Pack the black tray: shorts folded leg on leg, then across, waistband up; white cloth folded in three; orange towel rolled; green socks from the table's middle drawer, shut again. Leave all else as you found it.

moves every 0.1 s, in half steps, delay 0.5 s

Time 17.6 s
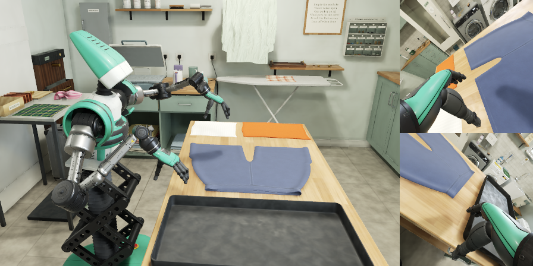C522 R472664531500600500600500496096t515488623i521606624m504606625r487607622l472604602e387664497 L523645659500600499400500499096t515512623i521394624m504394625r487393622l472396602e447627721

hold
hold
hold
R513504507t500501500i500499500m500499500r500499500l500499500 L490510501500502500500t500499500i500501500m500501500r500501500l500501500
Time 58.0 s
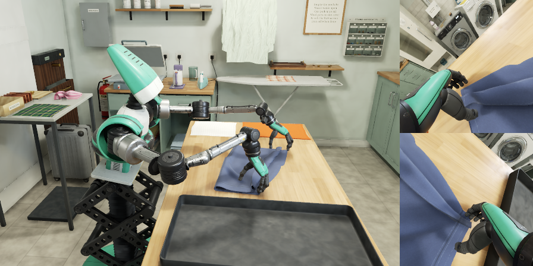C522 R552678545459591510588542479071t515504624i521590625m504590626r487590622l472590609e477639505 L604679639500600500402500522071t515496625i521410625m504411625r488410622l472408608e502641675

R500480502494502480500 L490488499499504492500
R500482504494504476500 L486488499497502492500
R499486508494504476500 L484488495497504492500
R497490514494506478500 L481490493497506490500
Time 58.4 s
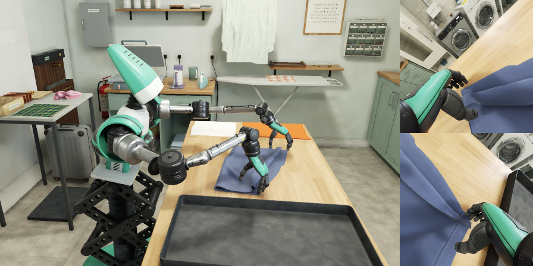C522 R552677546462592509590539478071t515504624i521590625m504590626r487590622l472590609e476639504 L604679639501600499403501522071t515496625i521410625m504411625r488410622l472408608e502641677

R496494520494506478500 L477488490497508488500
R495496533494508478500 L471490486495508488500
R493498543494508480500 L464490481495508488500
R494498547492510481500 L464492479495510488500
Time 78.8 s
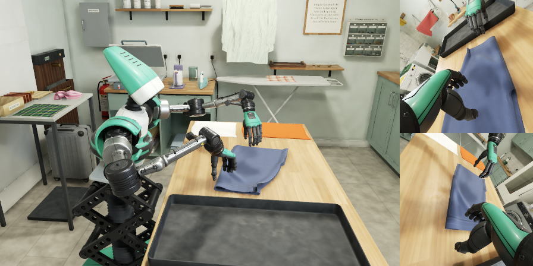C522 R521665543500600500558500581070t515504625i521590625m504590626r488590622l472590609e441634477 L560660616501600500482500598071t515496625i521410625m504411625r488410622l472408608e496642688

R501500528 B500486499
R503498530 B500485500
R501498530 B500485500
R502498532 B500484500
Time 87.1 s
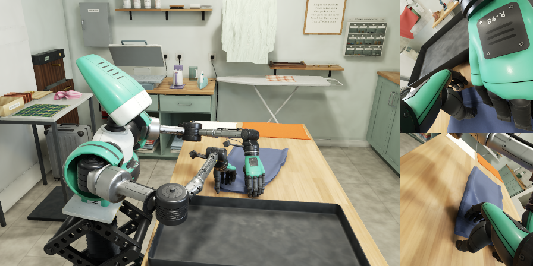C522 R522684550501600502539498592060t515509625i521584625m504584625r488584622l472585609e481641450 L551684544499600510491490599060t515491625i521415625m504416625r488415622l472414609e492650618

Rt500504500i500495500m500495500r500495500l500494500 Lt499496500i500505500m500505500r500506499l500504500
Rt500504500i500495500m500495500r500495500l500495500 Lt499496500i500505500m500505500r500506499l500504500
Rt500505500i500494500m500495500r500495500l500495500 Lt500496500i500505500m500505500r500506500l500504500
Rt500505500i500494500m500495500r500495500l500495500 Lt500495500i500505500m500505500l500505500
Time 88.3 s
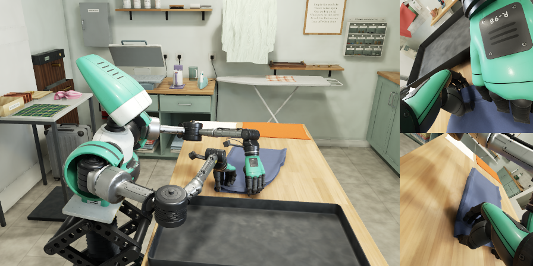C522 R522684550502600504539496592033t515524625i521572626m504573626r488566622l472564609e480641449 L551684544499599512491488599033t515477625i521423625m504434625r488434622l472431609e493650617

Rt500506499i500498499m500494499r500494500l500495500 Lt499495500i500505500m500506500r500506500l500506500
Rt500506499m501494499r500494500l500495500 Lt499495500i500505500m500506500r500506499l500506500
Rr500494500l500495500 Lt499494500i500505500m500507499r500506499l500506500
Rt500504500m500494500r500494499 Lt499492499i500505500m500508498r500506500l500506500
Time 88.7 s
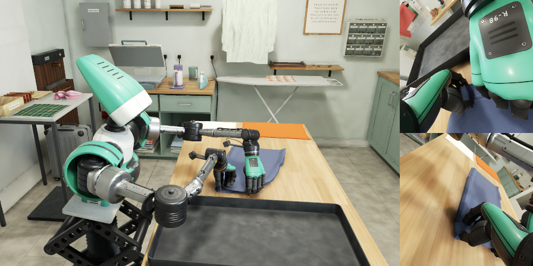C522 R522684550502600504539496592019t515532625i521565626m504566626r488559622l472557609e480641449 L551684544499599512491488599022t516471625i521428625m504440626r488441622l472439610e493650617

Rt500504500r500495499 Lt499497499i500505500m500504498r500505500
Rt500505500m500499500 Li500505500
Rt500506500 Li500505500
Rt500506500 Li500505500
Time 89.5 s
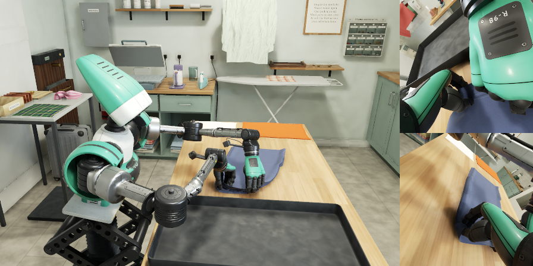C522 R522684550502600504538496592007t514541625i521564626m504562626r487548622l472549609e480641449 L551684544499599512491488599012t516469625i521439626m504445626r488453622l472451610e493649617

Rt504530484i499480493m501488495 Li500507499
Rt504529485 Li500507498
R498502498 L502500500t500483495i499508497m501505498
R498496498 L502494500t502471489i499512494m501509496
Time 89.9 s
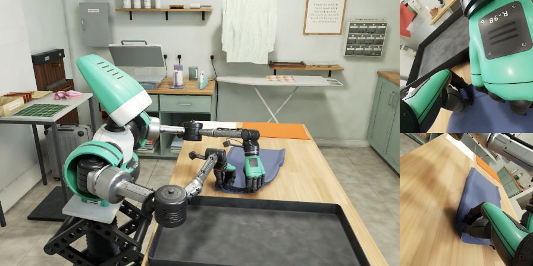C522 R522684550502600504538496592000t515548624i521563626m504561626r487553621l472554609e480641449 L551684544499599512491488599009t516469625i521445626m504445626r488453622l472451610e493649617

R497486496 L502484500t503464484i498515492m501511495e502486500
R497478496 L500476498
R497470496502500500500 L500470498
R497470496 L499470496i496518492
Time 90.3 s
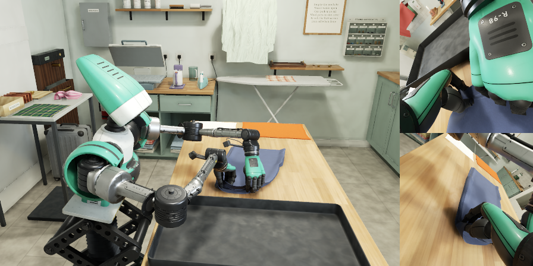C522 R522684550502600504539496592000t515550623i521563626m504561625r487554622l472556609e480641449 L551684544499599512491488599004t516468625i521451625m504445626r488453622l472451610e493649617

R499470496504500499500 L501468496502500500500m500507496
R501470496506500499500 L501468494504500499500i496520491
R501470494507500497500 L503470495504500501500m501508496
R499468494507500497500 L503468493504500501500t504471486
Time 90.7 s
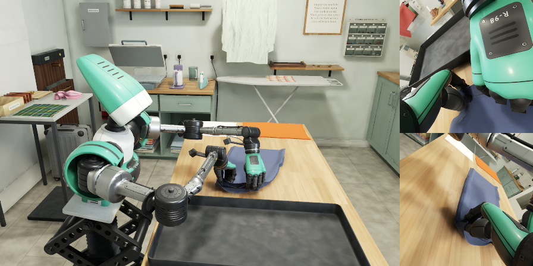C522 R522680550502600504539496592000t515550623i522563626m504560626r487554622l472556609e480640449 L551680544499599512491488599000t516460623i524448626m504450624r488453622l472451610e493647617

R501468494506500497500 L503470493
R501470494506500499500 L503470493504500499500m500508496
R501474494506500499500 L503474495
R501480496506500499500 L503480495
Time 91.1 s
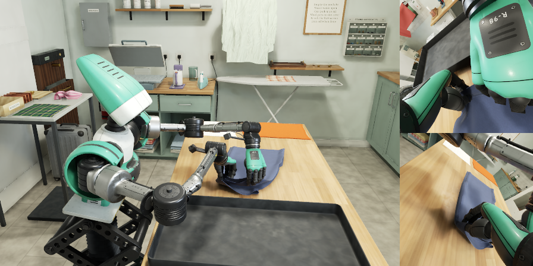C522 R523674549503600507539492592000t515550623i522563626m504560626r487555622l472556609e479638447 L552674543499599514491486599000t515460623i521448626m504450624r488453622l472451610e494644615

R502488498 L501486496502500500500i497522491
L500494498
R498498500 Lm500509496
Lt504469485i496521490
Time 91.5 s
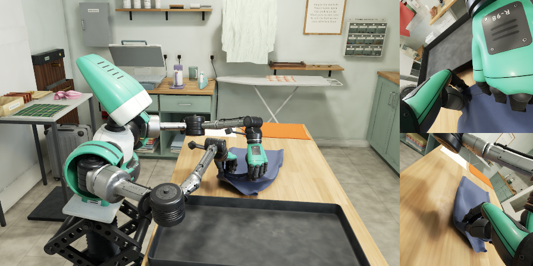C522 R523668548505599511539488591000t515550623i522562626m504560626r487555622l472556609e478638445 L552668542498599517491483598000t516459623i521447626m505449625r488453622l472451610e496640612

L500500500m501509496
hold
hold
hold
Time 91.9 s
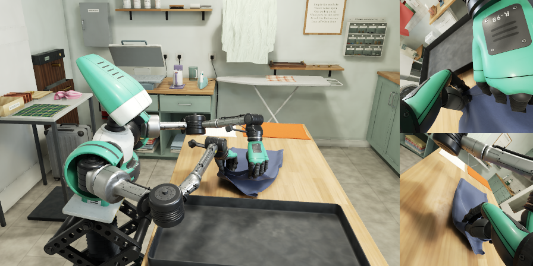C522 R523667547505599513539486591000t515550623i522562626m504560626r487554622l472556609e477638444 L552666542498598517491482598000t516460624i523449626m504450625r488453622l472451610e496639611

hold
hold
hold
R498500500 L500500500
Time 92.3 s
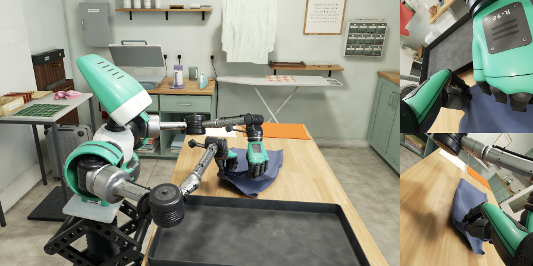C522 R523667547505599513539486591000t515550623i522562626m504560626r487554622l472556609e477637444 L552667542498598517491482598000t516459624i523448626m505450625r488453622l472451610e496639611

R498508500498500500500 L500506500498500500500
R498516500496500501500 L500516500
R496528503494500501500 L500528502498500498500
R497534505494500503500 L500534502496500499500
R497538505494500503500 L500538502
R495538505493500503500e505504507 L501538504496500501500
R494540503493500503500e505502507 L500538502496500499500e494514513
R494538503493500503500 L500536502
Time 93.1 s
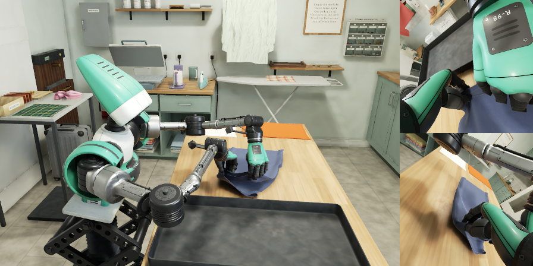C522 R523669547505599511539488591000t515550623i522562626m504560626r487554622l472556609e478638445 L552669542498599517491483598000t516459624i523448626m505450625r488453622l472451610e496640611

R494530503 L500526502498500498500
R494522503496500503500 L500522502
R496512503 L502510502498500500500
hold
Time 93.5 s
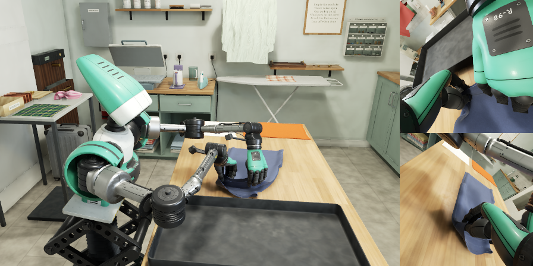C522 R523678548503600506539494592000t515550623i522562626m504560626r487555622l472556609e479640447 L552678542498599514491486599000t516459624i523448626m505450625r488453622l472451610e494646614

hold
hold
L502498498t502475487i496518492m500506496r499497501l499498500
L503498495t500494496i498501498m499492499r499489501l498490501
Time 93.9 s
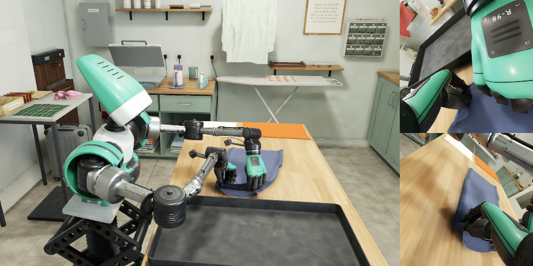C522 R522682548501600503539496592000t515550623i522562626m504560626r487555622l472556609e479641448 L552682542498599512491487599000t516459624i523448626m505450625r488453622l472451610e494647615

L502496491500500498500t498518501i498482500m499476502r499471502l498477501
L501492492498500498500t498526501i498478500m500473501r500473500l500475500
L500488490496500499500t498528501i498480499m500480500
L501486492t500514500i499487499r501492498l501491499
L499486496496500501500t500504500i499494499l502494499
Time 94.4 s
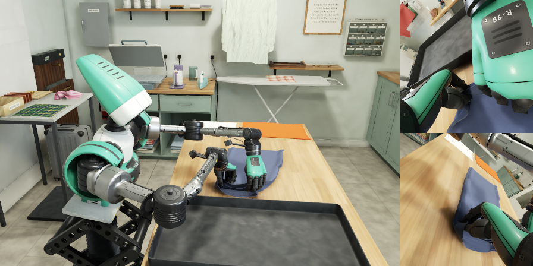C522 R522682548501600503539497592000t515550623i522562626m504560626r487555622l472556609e479641448 L552682542498599512491488599000t517459624i525448626m505450625r487452622l472450610e494647615

L500486498496500501500t500499500
L500486500
L500486500498500498500
L500486500
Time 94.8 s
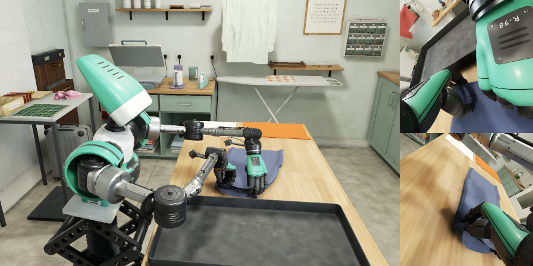C522 R522682549501600503539497592000t515550623i522562626m504560626r487554622l472556609e479641448 L553680540499599510491490599047t515486624i521424625m504422625r487423622l471423610e494647614

L500488502
L500486502498500500500
L501486504
L499486504
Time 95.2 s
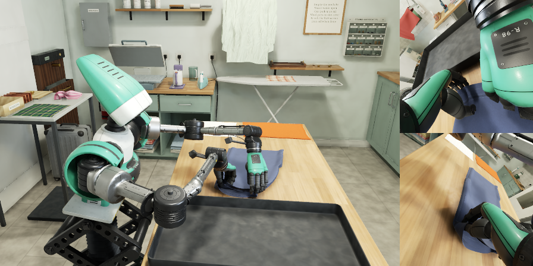C522 R522682548501600503539497592000t515550623i522562626m504560626r487554622l472556609e479641448 L553678540499600508491492599048t515485624i521422625m504421625r487421622l473419609e494646614

L499488506
L499488506498500500500
L501486506
L501486508
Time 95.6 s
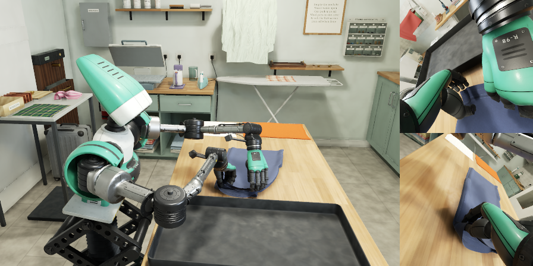C522 R522682548501600503539497592000t515550623i522562626m504560626r487554622l472556609e479641448 L553675540499600507491493599048t515485624i521422625m504421625r487421622l473419609e494646615

L502486510498500500500
L499488508
L499492506
hold
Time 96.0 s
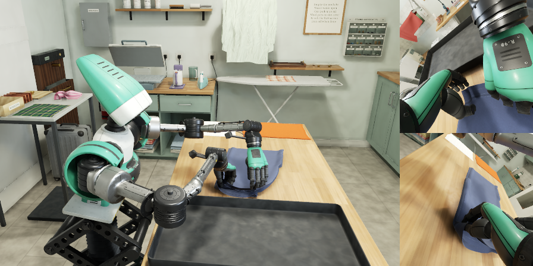C522 R522682548501600503539497592000t515550623i522562626m504560626r487554622l472556609e479641448 L553673541499600506491494599048t515485624i521422625m504421625r487421622l473419609e494645615

L500498502
hold
hold
hold
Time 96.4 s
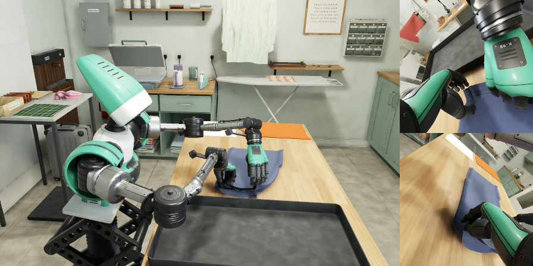C522 R522682548501600503539497592000t515550623i522562626m504560626r487554622l472556609e479641448 L553670543499600505491495599048t515485624i521422625m504421625r487421622l473419609e494644616

L494506499500502498500
L489516498500506498500
L486526499500510500500
L485534497500512502500
L487538496500512500500
L489536498500510500500
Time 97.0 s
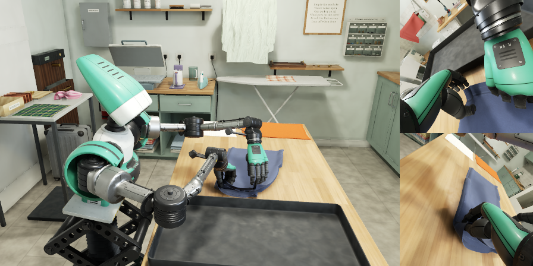C522 R522682548501600503539497592000t515550623i522562626m504560626r487554622l472556609e479641448 L553671543500600505492495600048t515485624i521422625m504421625r487421622l473419609e494645617

L494530501
L496520501500502500500
L498512500
hold
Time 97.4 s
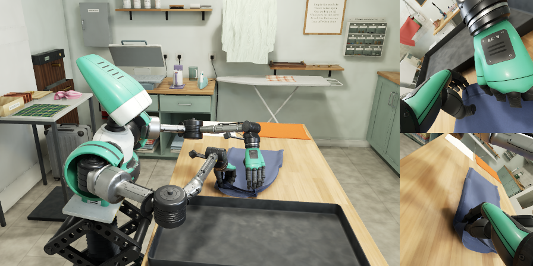C522 R522682548501600503539497592000t515550623i522562626m504560626r487554622l472556609e479641448 L550676543500600505498495600048t515485624i521422625m504421625r487421622l473419609e493647617

hold
hold
L500504500
L500510500
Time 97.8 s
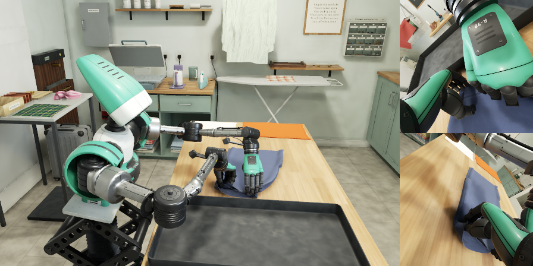C522 R522682548501600503539497592000t515550623i522562626m504560626r487554622l472556609e479641448 L549682542500600505502495600048t515485624i521422625m504421625r487421622l473419609e492650618

L500514500
L500512500
L500510500
hold
Li500500501
hold
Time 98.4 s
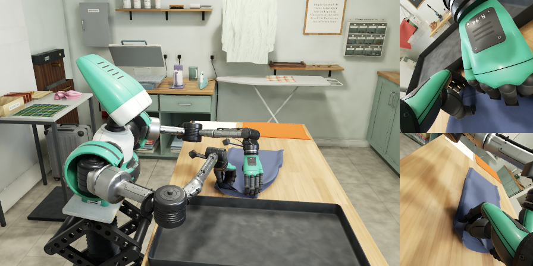C522 R522682548501600503539497592000t515550623i522562626m504560626r487554622l472556609e479641448 L549683542500600505502495600048t515485624i521422625m504422625r487421622l473419609e492651618

hold
Lt500495500i500505500m500504501r500505500l500505500
Li500506500
Lt500495500i500506500r500505500l500505500
Lt500496500i500507500m500504501r500505500l500505500
Lt500496500i500507500m500504501r500505500l500505500
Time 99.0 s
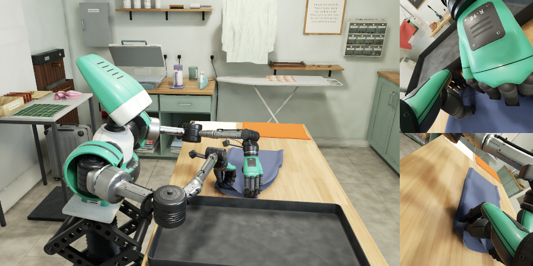C522 R522682548501600503539497592000t515550623i522562626m504560626r487554622l472556609e479641448 L549684542501600504502496600048t515485624i521422626m504422624r487421622l473419609e492651618

Lt500496500i500507499r500505500l500505500
Lt500496500i500508499m500504500r500505500l500505500
Lt500495500i500508500m500504501r500505500l500505500
Lt500495500i500506500m500504501r500505500l500505500
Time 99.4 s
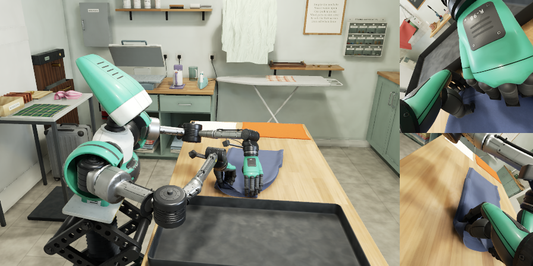C522 R522682548501600503539497592000t515550623i522562626m504560626r487554622l472556609e479641448 L549684542501600504502496600037t515480624i521428626m504427625r487427622l473425609e492651618

Lt500495500i500507500m500504501r500505500l500505500
Lt500494500i500509499m500504500r500505500l500505500
Lt500494500m500504500r500505500l500505500
Lt500494500i500509499m500504501r500506500l500505500
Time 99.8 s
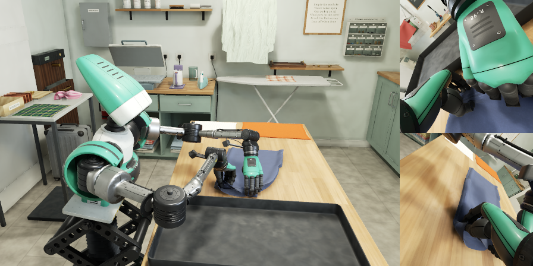C522 R522682548501600503539497592000t515550623i522562626m504560626r487554622l472556609e479641448 L549684542501600504502496600028t515477625i521435626m504433625r487433622l472432609e492651617

Lt500493500i500509499m500504501r500506500l500505500
Lt500492499i500503499m500504500r500506500l500505500
Lm500505500r500506500l500505500
L501508504t500496499m500505500r500506499l500506500
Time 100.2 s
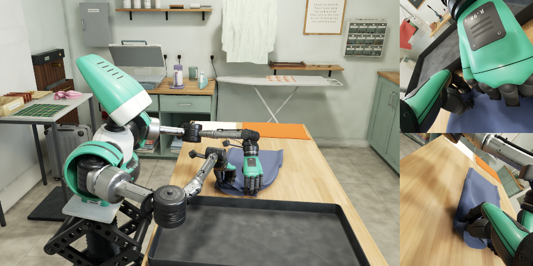C522 R522682548501600503539497592000t515550623i522562626m504560626r487554622l472556609e479641448 L549684542501600505502495600017t515472625i521441626m504438625r487439622l472438609e492651617

Lm500505500r500507499l500506500
Lm500506500
Lt500494499i500503499m500501500r501502500l501501500
Lt501482495i499510497m500503498
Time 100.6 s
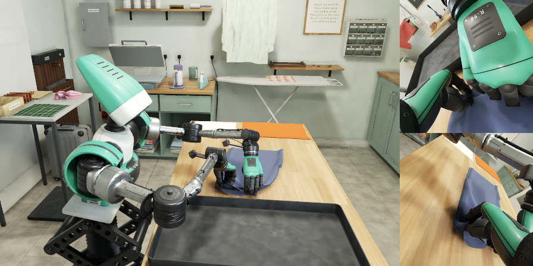C522 R522682548501600503539497592000t515550623i522562626m504560626r487554622l472556609e479641448 L549683542501600505502495600012t515470626i521443627m504442625r487446622l472444609e492651617

Lt502470489i499516494m500506496
Lt504464484i498519492m500509496
hold
Lr500501500l500501500
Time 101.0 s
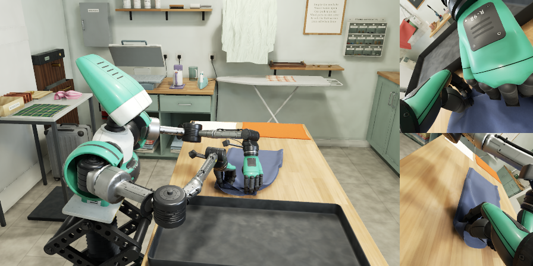C522 R522682548501600503539497592000t515550623i522562626m504560626r487554622l472556609e479641448 L549683542501600505502495600010t515470626i521443626m504446626r487451622l472450609e492651617

Lm501507497
L498506500t501470485i492514494r500502500l500502500
hold
hold
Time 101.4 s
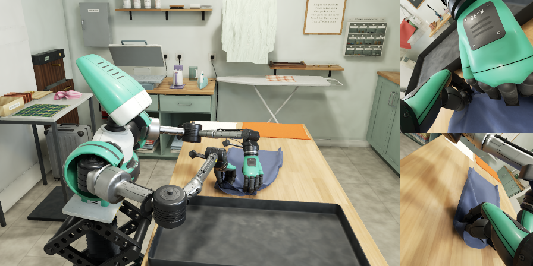C522 R522682548501600503539497592000t515550623i522562626m504560626r487554622l472556609e479641448 L549684542500600505502495600000t517461624i527450625m504449624r488451622l473449609e492651618

Lm500507497
Lt502469485i493515493
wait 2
Li497519492
Li498520491
hold
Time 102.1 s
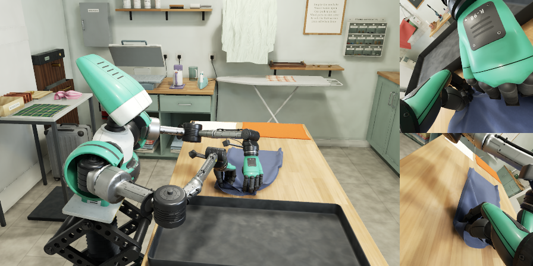C522 R522682548501600503539497592000t515550623i522562626m504560626r487554622l472556609e479641448 L549683542500600505502495600000t517461624i525449625m504450624r488453622l473451610e492651617

Lt504469484m501508496
hold
hold
hold
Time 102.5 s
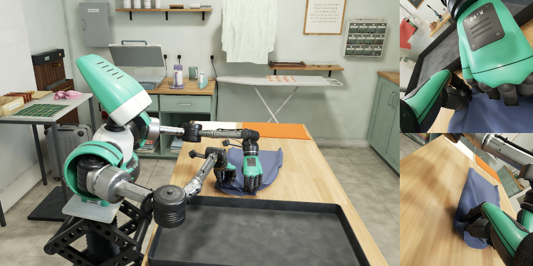C522 R522682548501600503539497592000t515550623i522562626m504560626r487554622l472556609e479641448 L549683542500600505502495600000t516460624i522448626m504449624r488453622l473451610e492651618

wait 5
L500506500
R500496500 L500500500500498500500e501492504
R500490500 L502492500500496500500
R500482500 L502480500500494500500
R500476498502500498500 L502470498502494500500
R499472496504500497500 L501464496504494499500
R499470494506500497500 L501464494506494501500
R499468494508500499500 L503466493506494501500
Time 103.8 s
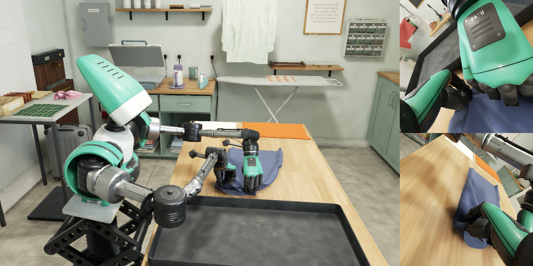C522 R522681548501600503539497592000t515550623i522562626m504560626r487554622l472556609e479640448 L549683542500600505501495600000t516460624i522448626m505449624r488453622l473451610e492650618

R501466494507500497500 L504466491506494501500
R502466491507500497500 L505466493506494501500
R503466493507500497500 L502466491506496501500
R501470494506500499500 L503474493506496499500
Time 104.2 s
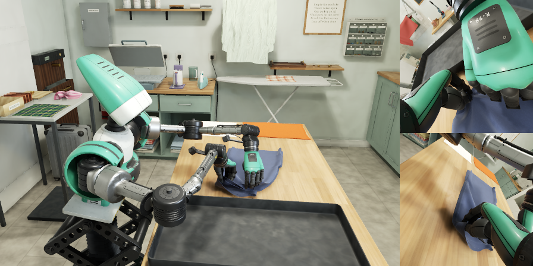C522 R522677548502600505539495592000t515550623i522562626m504560626r487554622l472556609e479639447 L550677542500600507497493600000t516460624i522448626m505449624r488453622l473451610e493648618

R501476496504500499500 L501482496
L502490498502498500500
hold
hold
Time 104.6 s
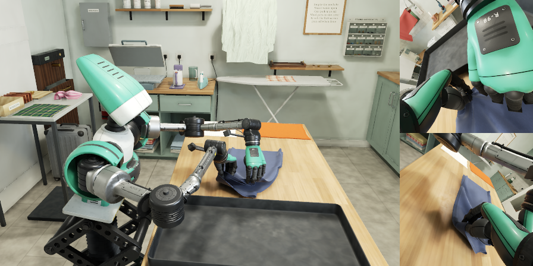C522 R523670547505599511539488591000t515550623i522562626m504560626r487554622l472556609e477638444 L550670541498599512493488599000t516460624i522448626m505449624r488453622l473451610e495642614

hold
hold
hold
hold
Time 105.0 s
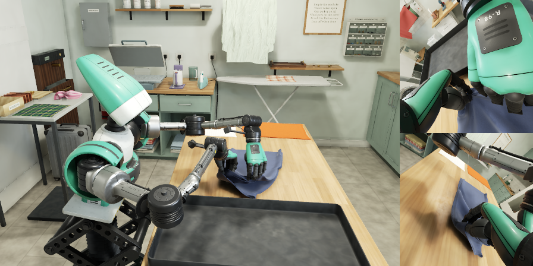C522 R523667546505599513539486591000t515550623i522562626m504560626r487554622l472556609e477638444 L551667540499599514491486599000t516460624i522448626m505449624r488453622l473451610e495641612

hold
R498498498503500495500 L498502500500504500500
R498496498507502493500 L496504501500506500500
R495496497510504488500 L496506499502510500500
R495496497510506486500e483502477 L496508499502514500500
R495498497511506484500 L496510501502516500500
R496496499511506484500 L496510503500514500500
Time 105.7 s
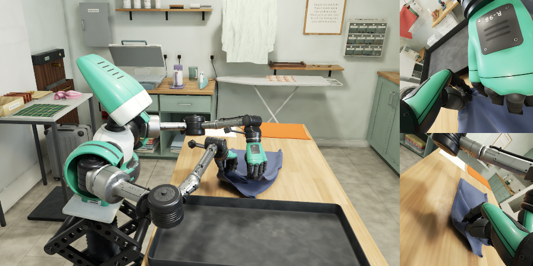C522 R523667546506599513539486591000t515550623i522562626m504560626r487554622l472556609e477638443 L551667540499599514492486599000t516460624i522448626m505449624r488453622l473451610e495641612

R496498499512504486500 L496510503502514500500
R496496499514504485500 L496510501502514500500
R496496499513506483500 L496512501502516500500
R494496499511506484500 L496512501500516500500
